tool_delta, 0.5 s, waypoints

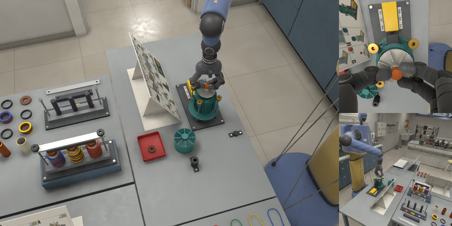R 167 1141 907, 3 100 1, 99 -3 10, 9, tips 0 -17 158, 15 15 159, -15 14 159. Base. Camera 1357, 0 83 56, 100 0 0

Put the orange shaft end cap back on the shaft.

R500500496500500500491t500503499i500498499m500498500 B500500500
